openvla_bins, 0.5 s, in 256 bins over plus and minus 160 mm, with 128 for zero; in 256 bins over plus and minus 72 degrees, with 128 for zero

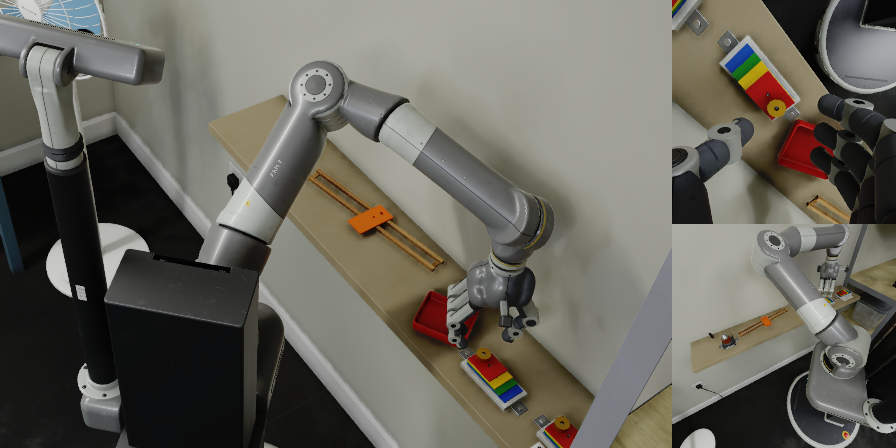R 266 186 1615, -7 69 72, -99 -13 2, 59, tips 0 -42 176, 30 40 178, 0 40 178, -30 40 178. Base. Camera 2268, 8 -69 -72

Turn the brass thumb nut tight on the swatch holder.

109 108 102 128 128 128 101 128 128 128 128 128 128 128 128 128 128 128 128 128 128 128
